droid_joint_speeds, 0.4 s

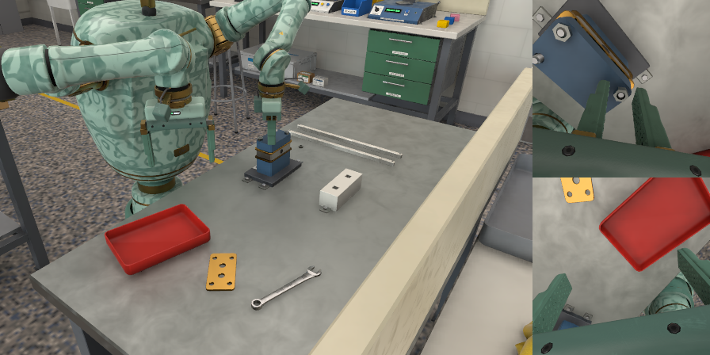R joints 125 52 -103 111 -109 111 -117, 454 -241 214, 1 0 -100, -67 -75 0, 110. L joints 134 19 -127 112 135 -69 133, 430 86 130, 0 0 -100, 63 -78 0, 25. Torso joints 291. Base. Camera 1074 -732 629, -54 67 -51, 78 63 0

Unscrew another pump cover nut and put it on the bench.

[0.00, 0.00, 0.00, 0.00, 0.00, 0.00, 0.00, 0.00, -0.39, 0.21, 0.46, 0.00, -0.17, -0.51, -1.89, 0.77, 0.000, 0.000, 0.000, 0.000]
